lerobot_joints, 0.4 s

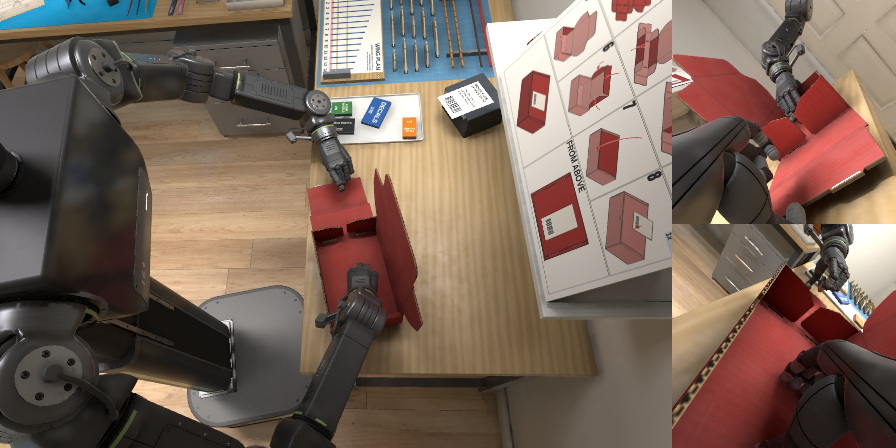R joints 37 33 -75 89 -111 42 143, 410 -30 814, 1 1 -100, 14 99 1, 60, tips 12 1 104, 18 74 105, 3 74 105, -10 77 102, -23 78 91. L joints 14 45 -38 67 131 -63 -112, 413 234 825, 10 -51 -85, -18 83 -52, 29, tips 13 -11 91, 13 -68 91, 5 -37 63, -9 -34 56, -18 -33 50. Torso joints 840. Base. Camera 409 -301 1723, -2 44 -90, 98 -16 -10
{"right_j1.pos": 37.3, "right_j2.pos": 32.6, "right_j3.pos": -75.4, "right_j4.pos": 89.4, "right_j5.pos": -111.3, "right_j6.pos": 41.5, "right_j7.pos": 142.5, "right_grip.pos": 75, "right_thumb_x.pos": 12.3, "right_thumb_y.pos": 0.8, "right_thumb_z.pos": 103.9, "right_index_x.pos": 17.6, "right_index_y.pos": 73.5, "right_index_z.pos": 105.2, "right_middle_x.pos": 3.1, "right_middle_y.pos": 73.9, "right_middle_z.pos": 104.7, "right_ring_x.pos": -10.3, "right_ring_y.pos": 76.9, "right_ring_z.pos": 102.3, "right_little_x.pos": -23.2, "right_little_y.pos": 78.1, "right_little_z.pos": 90.6, "left_j1.pos": 13.6, "left_j2.pos": 45.5, "left_j3.pos": -38.2, "left_j4.pos": 67.1, "left_j5.pos": 131.4, "left_j6.pos": -63.1, "left_j7.pos": -112.3, "left_grip.pos": 36, "left_thumb_x.pos": 12.9, "left_thumb_y.pos": -10.6, "left_thumb_z.pos": 90.7, "left_index_x.pos": 13.0, "left_index_y.pos": -68.1, "left_index_z.pos": 91.3, "left_middle_x.pos": 4.8, "left_middle_y.pos": -36.5, "left_middle_z.pos": 62.6, "left_ring_x.pos": -8.5, "left_ring_y.pos": -33.7, "left_ring_z.pos": 55.6, "left_little_x.pos": -18.0, "left_little_y.pos": -33.1, "left_little_z.pos": 49.9, "t1.pos": 839.8, "forward.pos": 0.0, "left.pos": 0.0, "turn_left.pos": 0.0}

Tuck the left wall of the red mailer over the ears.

{"right_j1.pos": 36.9, "right_j2.pos": 32.0, "right_j3.pos": -75.7, "right_j4.pos": 87.5, "right_j5.pos": -110.7, "right_j6.pos": 41.0, "right_j7.pos": 141.1, "right_grip.pos": 75, "right_thumb_x.pos": 12.4, "right_thumb_y.pos": 2.8, "right_thumb_z.pos": 104.2, "right_index_x.pos": 17.5, "right_index_y.pos": 75.4, "right_index_z.pos": 105.3, "right_middle_x.pos": 3.1, "right_middle_y.pos": 75.5, "right_middle_z.pos": 105.7, "right_ring_x.pos": -10.3, "right_ring_y.pos": 77.2, "right_ring_z.pos": 101.7, "right_little_x.pos": -23.1, "right_little_y.pos": 78.3, "right_little_z.pos": 90.7, "left_j1.pos": 12.7, "left_j2.pos": 47.7, "left_j3.pos": -37.9, "left_j4.pos": 74.5, "left_j5.pos": 130.8, "left_j6.pos": -59.7, "left_j7.pos": -107.4, "left_grip.pos": 32, "left_thumb_x.pos": 13.9, "left_thumb_y.pos": -14.6, "left_thumb_z.pos": 89.6, "left_index_x.pos": 12.3, "left_index_y.pos": -68.5, "left_index_z.pos": 91.2, "left_middle_x.pos": 4.9, "left_middle_y.pos": -36.5, "left_middle_z.pos": 62.7, "left_ring_x.pos": -8.6, "left_ring_y.pos": -33.8, "left_ring_z.pos": 55.9, "left_little_x.pos": -18.1, "left_little_y.pos": -33.1, "left_little_z.pos": 50.7, "t1.pos": 838.8, "forward.pos": 0.0, "left.pos": -0.1, "turn_left.pos": 0.0}
